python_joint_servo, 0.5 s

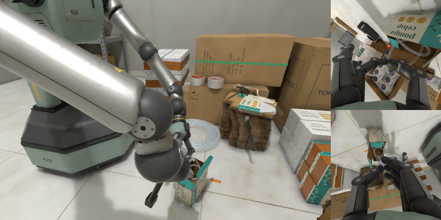R joints 69 49 -101 60 -49 40 -59, 560 -304 236, -1 64 -77, -97 19 17, 0, tips 0 -13 145, 23 -2 145, 0 3 148, -23 1 146. L joints 41 4 -78 47 -21 10 -23, 560 -187 156, 23 -82 -52, 71 51 -49, 0, tips 0 13 130, 23 -78 146, 0 -3 133, -23 -78 145. Torso joints 216. Camera 627 -646 603, -24 86 -46, 97 25 -3
right.servo_j([1.205, 0.852, -1.771, 1.051, -0.855, 0.696, -1.024])
right.gripper.move(0.000)
right.move_thumb(0.000, -0.013, 0.145)
right.move_index(0.023, -0.002, 0.145)
right.move_middle(0.000, 0.003, 0.148)
right.move_ring(-0.023, 0.001, 0.146)
left.servo_j([0.718, 0.063, -1.356, 0.824, -0.359, 0.179, -0.401])
left.gripper.move(0.000)
left.move_thumb(0.000, 0.013, 0.130)
left.move_index(0.023, -0.078, 0.146)
left.move_middle(0.000, -0.003, 0.133)
left.move_ring(-0.023, -0.078, 0.145)
torso.move(0.216)

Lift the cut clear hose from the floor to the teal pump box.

right.servo_j([1.145, 0.828, -1.788, 1.044, -0.752, 0.598, -1.103])
right.move_thumb(0.000, -0.010, 0.143)
right.move_index(0.023, -0.001, 0.146)
right.move_middle(0.000, -0.002, 0.146)
left.servo_j([0.769, 0.086, -1.465, 0.869, -0.338, 0.106, -0.546])
left.move_thumb(0.000, 0.004, 0.124)
left.move_index(0.023, -0.078, 0.145)
left.move_middle(0.000, 0.010, 0.123)
left.move_ring(-0.023, -0.078, 0.146)
